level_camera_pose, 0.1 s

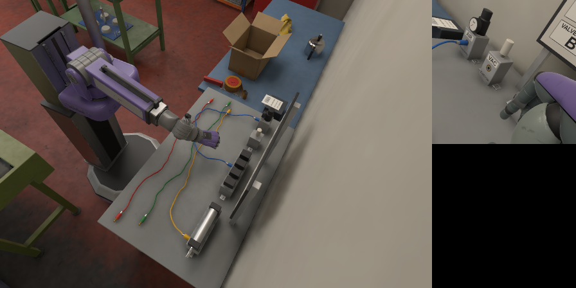R 81 1011 617, 14 97 21, 99 -15 2, 17, tips 15 23 122, 15 72 123, 6 36 87, -8 31 79, -18 32 70. Base. Camera 1126, 8 86 51, 100 -10 0
R520753404514597521599485502017t500500500i500500500m500500500r500500500l500500500 B500500500

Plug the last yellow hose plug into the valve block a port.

R527753417513595530599490489017i499501500m500500499
